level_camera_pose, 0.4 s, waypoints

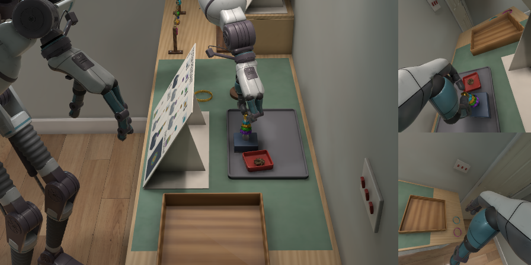R -232 730 1132, 0 100 0, 85 0 -52, 119, tips 21 -14 152, 30 130 154, 6 130 155. L 129 1035 1605, -1 100 0, -39 0 92, 7, tips 24 -39 133, 26 -78 135, 8 -54 93. Base. Camera 1150, -1 56 83, 100 2 0
R442682533500600500585500448119t500500500i500500500m500500500 L532759651499600500461500592007t500500500i500500500m500500500 B500500500

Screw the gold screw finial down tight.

L532759652500600500423500564008t500501500
